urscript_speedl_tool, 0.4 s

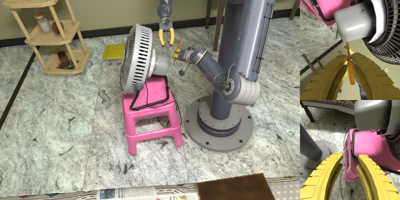R 28 931 1313, 1 64 -77, -100 0 -2, 35. L 71 825 1062, -45 46 76, -79 -60 -11, 9. Camera 1589, -7 74 66, 100 10 0

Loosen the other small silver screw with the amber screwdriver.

speedl(in_tool([0.000, 0.000, 0.000, 0.00, 0.00, 0.00]), a=5) # right
rq_move(177) # right
speedl(in_tool([0.084, -0.023, -0.036, 0.07, -0.18, 1.24]), a=5) # left
rq_move(255) # left
